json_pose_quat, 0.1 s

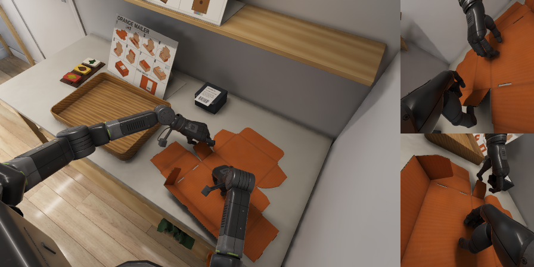R 552 -16 20, -3 -6 -100, 47 88 -7, 37, tips 15 21 124, 21 72 126, 3 74 125, -12 73 122, -28 75 109. L 639 151 47, 28 -9 -95, -42 88 -21, 30, tips 16 -16 107, 16 -78 107, 6 -44 74, -10 -40 66, -22 -39 59. Base. Camera 180 -251 894, 46 42 -78, 68 -73 1
{"right": {"position": [0.552, -0.016, 0.020], "rotation": [0.006, -0.243, -0.970, 0.034], "gripper": 0.037, "thumb": [0.015, 0.021, 0.124], "index": [0.021, 0.072, 0.126], "middle": [0.003, 0.074, 0.125], "ring": [-0.012, 0.073, 0.122], "little": [-0.028, 0.075, 0.109]}, "left": {"position": [0.639, 0.151, 0.047], "rotation": [0.128, -0.231, 0.961, -0.079], "gripper": 0.030, "thumb": [0.016, -0.016, 0.107], "index": [0.016, -0.078, 0.107], "middle": [0.006, -0.044, 0.074], "ring": [-0.010, -0.040, 0.066], "little": [-0.022, -0.039, 0.059]}, "base": [0.000, 0.000, 0.000]}

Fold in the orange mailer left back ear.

{"right": {"position": [0.547, -0.022, -0.002], "rotation": [0.015, -0.241, -0.969, 0.060], "gripper": 0.041, "index": [0.022, 0.081, 0.127], "middle": [0.004, 0.073, 0.125]}, "left": {"position": [0.640, 0.167, 0.023], "rotation": [0.125, -0.231, 0.962, -0.081], "gripper": 0.028, "thumb": [0.018, -0.017, 0.107], "index": [0.016, -0.077, 0.107]}}
